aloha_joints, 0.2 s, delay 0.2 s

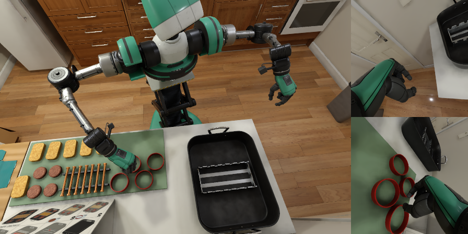R joints 90 92 -87 112 99 -51 -55, 472 -384 82, 28 -25 -93, 46 88 -10, 7, tips 15 31 124, 15 62 125, 7 44 74, -10 40 66, -21 39 60. L joints 47 82 -20 122 69 -84 44, 467 350 202, 0 0 -100, -98 -18 0, 10, tips 15 -29 124, 15 -64 125, 7 -44 74, -10 -40 66, -21 -39 59. Torso joints 243. Base. Camera 731 -235 846, -48 17 -86, 37 93 -2
[0.817, 1.431, -0.341, 2.137, 1.206, -1.469, 0.770, 0.11, 0.015, -0.029, 0.124, 0.015, -0.064, 0.125, 0.007, -0.044, 0.074, -0.010, -0.040, 0.066, -0.021, -0.039, 0.059, 1.571, 1.613, -1.514, 1.954, 1.732, -0.884, -0.963, 0.07, 0.015, 0.031, 0.124, 0.015, 0.062, 0.125, 0.007, 0.044, 0.074, -0.010, 0.040, 0.066, -0.021, 0.039, 0.060, 0.243, 0.000, 0.000, 0.000]

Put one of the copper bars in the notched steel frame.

[0.816, 1.431, -0.342, 2.137, 1.206, -1.469, 0.769, 0.11, 0.015, -0.029, 0.124, 0.016, -0.064, 0.125, 0.006, -0.043, 0.073, -0.010, -0.040, 0.066, -0.021, -0.039, 0.059, 1.543, 1.719, -1.507, 1.784, 1.939, -0.956, -1.497, 0.07, 0.015, 0.031, 0.124, 0.016, 0.063, 0.125, 0.007, 0.044, 0.074, -0.010, 0.040, 0.066, -0.021, 0.039, 0.060, 0.243, 0.000, 0.000, 0.000]
